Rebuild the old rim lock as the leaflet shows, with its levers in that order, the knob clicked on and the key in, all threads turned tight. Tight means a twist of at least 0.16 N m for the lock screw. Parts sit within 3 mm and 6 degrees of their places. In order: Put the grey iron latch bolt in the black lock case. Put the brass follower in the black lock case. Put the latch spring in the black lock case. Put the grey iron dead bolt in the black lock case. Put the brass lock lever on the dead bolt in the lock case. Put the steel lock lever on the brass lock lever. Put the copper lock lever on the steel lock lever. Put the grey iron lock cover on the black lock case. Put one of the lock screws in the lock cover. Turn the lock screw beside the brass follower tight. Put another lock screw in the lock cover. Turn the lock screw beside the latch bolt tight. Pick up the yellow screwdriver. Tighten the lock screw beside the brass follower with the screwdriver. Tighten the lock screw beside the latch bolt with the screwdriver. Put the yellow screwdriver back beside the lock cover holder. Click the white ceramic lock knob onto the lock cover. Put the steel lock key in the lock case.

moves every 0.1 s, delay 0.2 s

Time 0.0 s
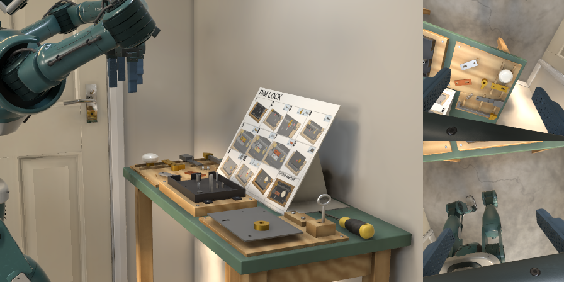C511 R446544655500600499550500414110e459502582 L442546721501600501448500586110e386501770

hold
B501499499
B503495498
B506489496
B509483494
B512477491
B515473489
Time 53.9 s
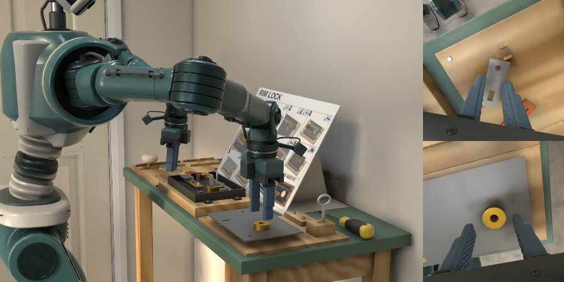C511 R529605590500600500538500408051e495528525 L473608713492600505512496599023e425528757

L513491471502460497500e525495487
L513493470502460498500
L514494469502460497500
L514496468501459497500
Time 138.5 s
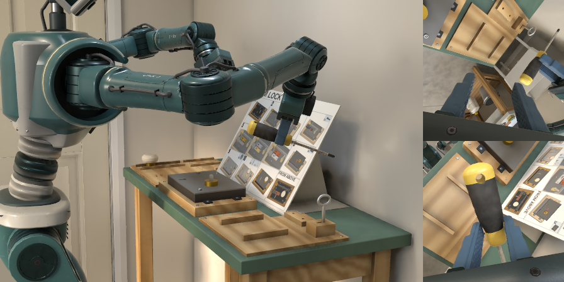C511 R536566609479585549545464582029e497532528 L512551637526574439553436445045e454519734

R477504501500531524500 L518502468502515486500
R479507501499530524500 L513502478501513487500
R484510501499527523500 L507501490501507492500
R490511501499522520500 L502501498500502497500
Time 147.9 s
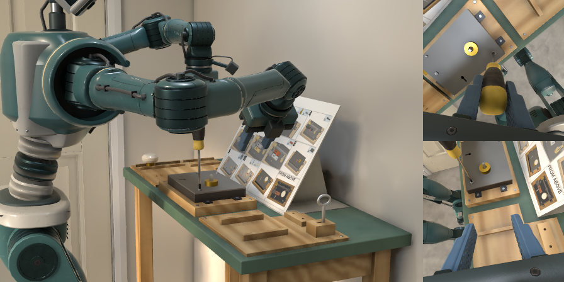C511 R525571609474574562592501539048e488534519 L493564644500600501444501417029e464511714

L500503500500534500500
L500503500500524500500
L500503500500518500500
L501503500499516500500
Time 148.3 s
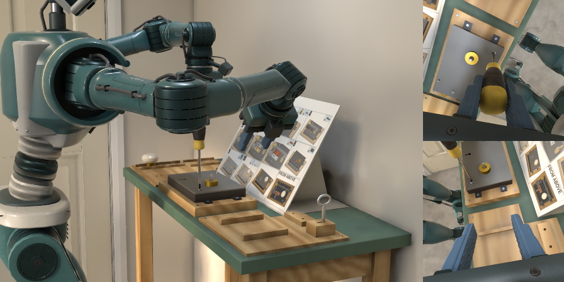C511 R525571609474574562592501539048e488534519 L493564645500600500414501450029e465513714

L501503500500516500500
L501503500500518500500
L501503500500529500500
L501503500499540500500
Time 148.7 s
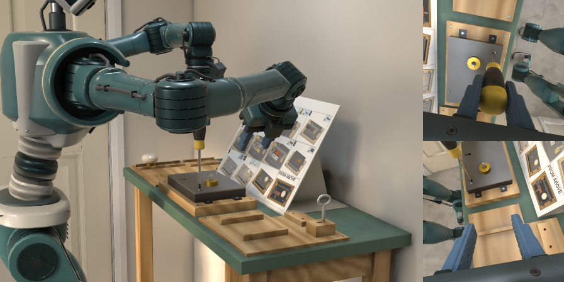C511 R525571609474574562592501539048e488534519 L494564645500600500404500471029e465514714

L501503500499546500500
L501503500499546500500
L501503500500536500500
L501503499500525500500
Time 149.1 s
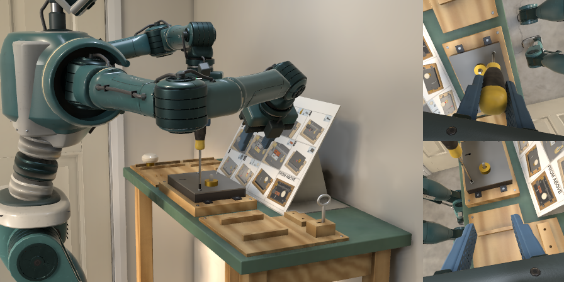C511 R525571609474574562592501539048e488534519 L494564645500600500403500525029e466517714

L500500500500489500500
hold
hold
hold
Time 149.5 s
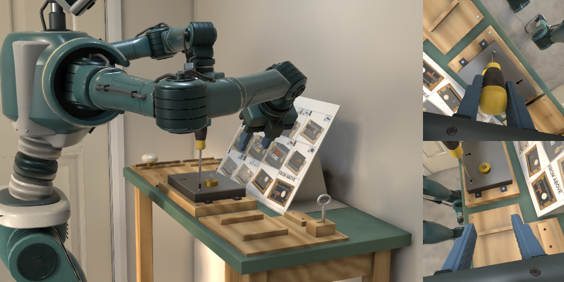C511 R525571609474574562592501539048e488534519 L494564645500600500407500536029e466517714

hold
L500500500500513500500
L501501500500526500500
L501501500500531500500
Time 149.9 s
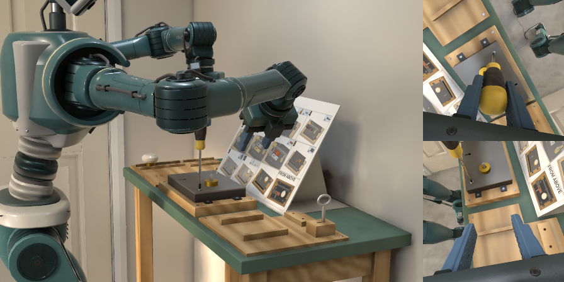C511 R525571609474574562592501539048e488534519 L494564645500600500409500540029e466518714

L501501500500529500500
L500501500500520500500
L500501500500509500500
hold
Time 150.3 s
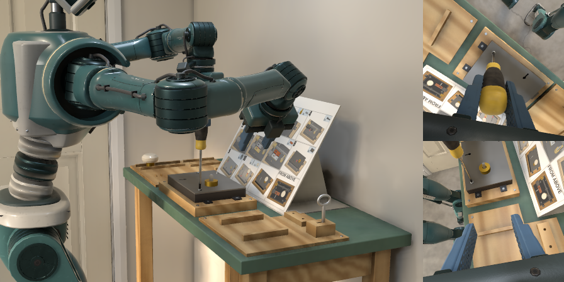C511 R525571609474574562592501539048e488534519 L494564645500600500429500571029e466519714

hold
L500495501500491500500
L500489503500478500500
L500487508500463500500
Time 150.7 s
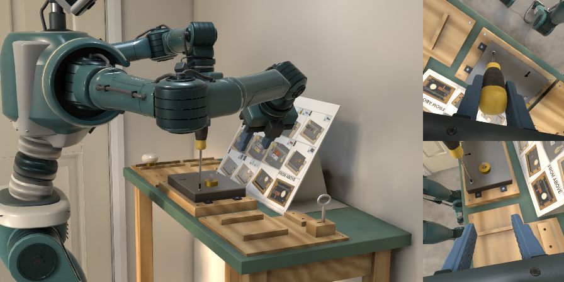C511 R525571609474574562592501539048e488534519 L494564645500600500427500569029e466519714

L499491512500452500500
L499494516500447500500
L499495518500445501500
L499496520500445501500
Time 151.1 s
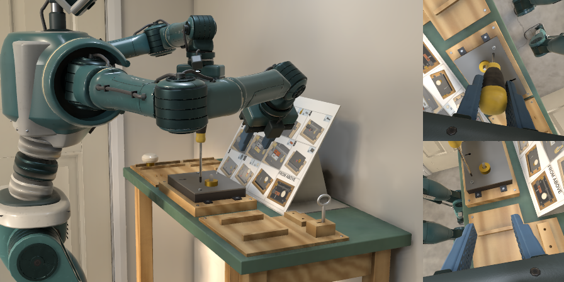C511 R525571609474574562592501539048e488534519 L494560650500600500401501513029e464515718

L499497520500446500500e487489517
L499498521500446500500e487488515
L499498521500445500500
L498499521500445501500
